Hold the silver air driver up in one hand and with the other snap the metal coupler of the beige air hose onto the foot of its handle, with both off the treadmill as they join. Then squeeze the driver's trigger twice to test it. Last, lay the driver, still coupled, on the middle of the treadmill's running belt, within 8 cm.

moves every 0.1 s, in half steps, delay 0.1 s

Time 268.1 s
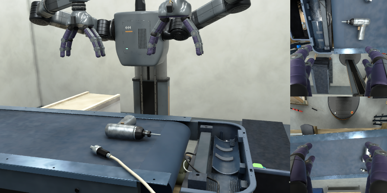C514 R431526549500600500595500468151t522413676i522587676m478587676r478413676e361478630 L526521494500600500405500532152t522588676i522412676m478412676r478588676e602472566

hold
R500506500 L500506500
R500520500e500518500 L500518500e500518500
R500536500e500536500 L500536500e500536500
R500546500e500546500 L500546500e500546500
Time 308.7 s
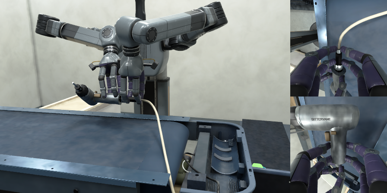C514 R466565507504584445515553583037t523472675i522528676m478524675r478475675e376495607 L488565500501596527477526406007t522513675i522487675m478484676r478517675e571492548

L488500505
L481500507
L475500507500502500500e482494498
L470498509499502504500
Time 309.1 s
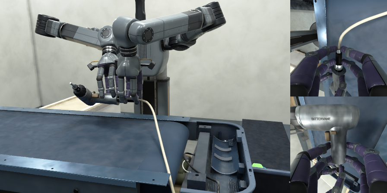C514 R464565507503584446516553583037t523472675i522528676m478524675r478475674e376495607 L485566501501596527477527406007t522513675i522487675m478484676r478518675e569492548

L467498513501504504500
L464496514500504506500
L460496515500504506500
L459496516502504507500
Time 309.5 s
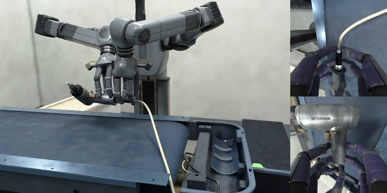C514 R462565507502584446516553583037t523473675i522528676m478524675r478475674e375495608 L482566501500596527476526407007t522513675i522487675m478484676r478518675e567492547

L459496516502504507500
L461494517
L463492518500504506500
L465492518
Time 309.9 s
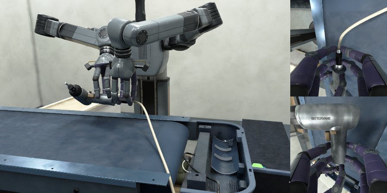C514 R460565507500584446516553583037t523473675i522528676m478524675r478475674e375494609 L480566501499596527474526407007t522513675i522487675m478484676r478518675e565492547

hold
hold
L478492516501502503500
L489492513500500500500
L501492511499498497500
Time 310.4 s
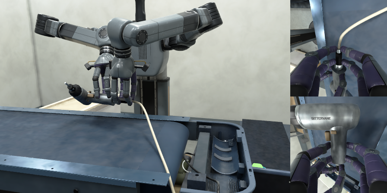C514 R460565507500584446516553583037t523473675i522528676m478524675r478475674e375494609 L480566501499596527474526407007t522513675i522487675m478484676r478518675e565492547

L510492509499498497500
L513494506499498497500
L516498503499498496500
L514498502
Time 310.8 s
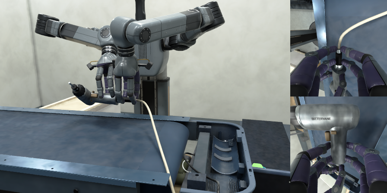C514 R464565507503584446516553583037t523473675i522528676m478524675r478475674e376494608 L484565501501596526477526406007t522513675i522487675m478484676r478517675e568491547

L510500501
L508500501
hold
hold
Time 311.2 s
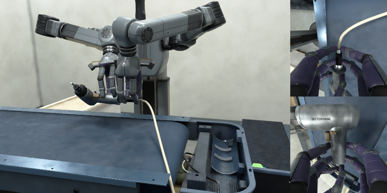C514 R465565507504584446516553583037t523473675i522528676m478524675r478475674e376495607 L485565501501596527477526406007t522513675i522487675m478484676r478517675e569491548

hold
Lt500469481i500545469m500547469r500455472
Lt500496495i500514491m500516491r500485492
Lt500531501i500471501m500474501r500525502
Lt500542501i500455501m500458500r500539501
Lt500541501i500451501m500453500r500544501
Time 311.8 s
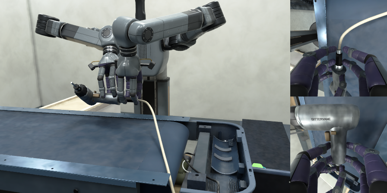C514 R465565507503584446516553583037t523473675i522528676m478524675r478475674e376495607 L486566501502596527478526406034t522530676i522477675m478475675r478527675e569491548

Lt500519499i500474499m500475499r500524499
Lt500505500i500492499m500493499r500507499
Lr500499500
Li500501500
hold
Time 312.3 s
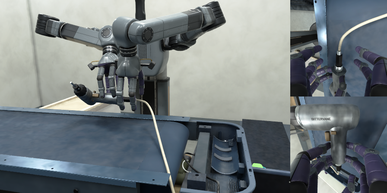C514 R465565507503584446516553583037t523472675i522528676m478524675r478475674e376494607 L486566501502596526478526406098t522558676i522441676m478442675r478558676e569491548

L503490497r500499500
L507474483
R503492505498498506500 L514456469499502502500
R509492505496498507500 L523440461497504503500e494480505
R517492507492500506500 L518430462494514505500
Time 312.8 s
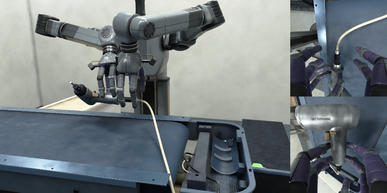C514 R465565507503584445515554583037t523472675i522528676m478524675r478475674e376494607 L488561497502596526477526406097t522558676i522442676m478442675r478558676e568490548

R520492509489502507500 L501428471494532506500
R518492508489500509500 L482432484496544507500
R515492507489500509500 L470440495498550508500
R513494506489500507500 L466446502496552505500
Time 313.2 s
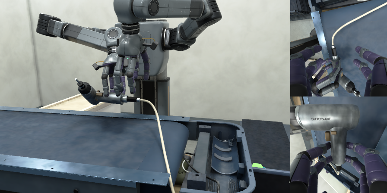C514 R469564507501580440514559579037t523473675i522528676m478524675r478475674e378494605 L488546490502597523457522413097t522558676i522442676m478442675r478558676e563486548

R515494507489500507500 L467448504494550505500
R517494507487500507500 L468446509494550505500
R517492507487500507500 L469444511495552503500
R517494505487502508500 L464448516493552502500
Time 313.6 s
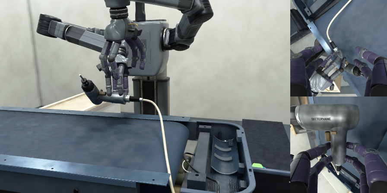C514 R472564508498575434513566574037t523473675i522528676m478524675r478475674e380495604 L481534490506598519426517435097t522558676i522442676m478442675r478558676e555483548

R517494505485502508500 L455460522492552499500e467472513
R519496506486500506500 L447476529492552498500
R519494506483500507500 L436488536490550497500
R519494506483502507500 L431498539489550496500
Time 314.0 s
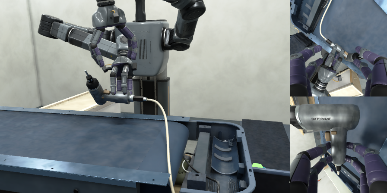C514 R475564508496568427513573567037t523473675i522528676m478524675r478475674e382496601 L472526493512599510406514469097t522558676i522442676m478442675r478558676e547477551

R521494507486502506500 L429500538489550494500
R522490505486500506500 L430504535490550493500
R523492507486500506500 L428510534492550491500
R519492506488500505500 L445530527492542491500
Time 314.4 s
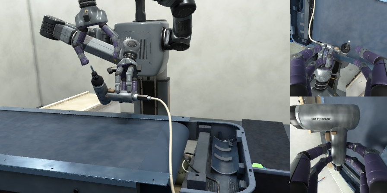C514 R480563508494559419512581558037t523473675i522528676m478524675r478475674e386497598 L457526500518598497402518505097t522558676i522442676m478442675r478558676e538475552

R513492504492500504500 L477562514493526496500e493508496
R510492503 L502582501496512499500e514516488
R508496502499500504500 L517584493e519522485
L517572493
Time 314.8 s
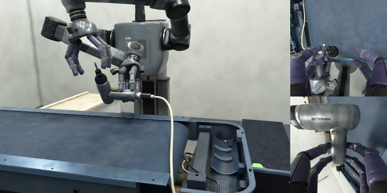C514 R482563509493554416512584553037t523473675i522529676m478524675r478475674e388498596 L449538503521597488406523526097t522558676i522442676m478442675r478558676e534477552

L512554495
L507538498
L504528501
L505520504
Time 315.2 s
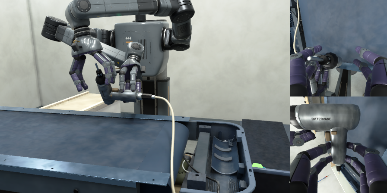C514 R483563508494554416512584553037t523473675i522529676m478524675r478475674e388498596 L452551501521597488406523526097t522558676i522442676m478442675r478558676e537481550

L506518508
L504518514
L503518516
L503516516
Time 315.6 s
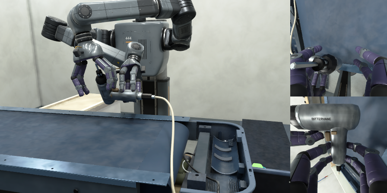C514 R483563508494554416512584553037t523473675i522529676m478524675r478475674e388498596 L453556503520597488406523526097t522558676i522442676m478442675r478558676e538482549

L505518516m500501501
L504516514
Rt499535483m499447467r499551469 L503514509
L504510508m500501501
